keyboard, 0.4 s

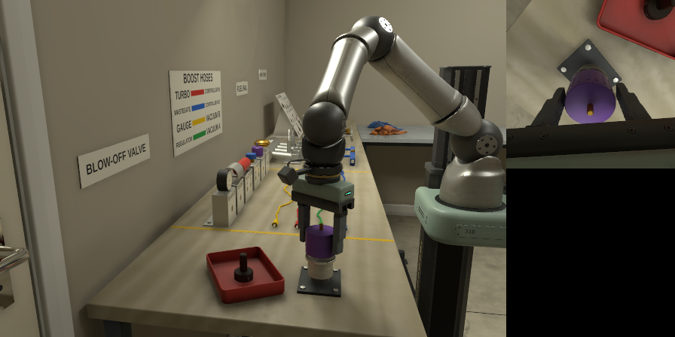R 124 313 717, 0 100 0, -68 0 74, 68. Base. Camera 400, 0 23 97, 100 1 0

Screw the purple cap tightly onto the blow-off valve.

> w1 q6
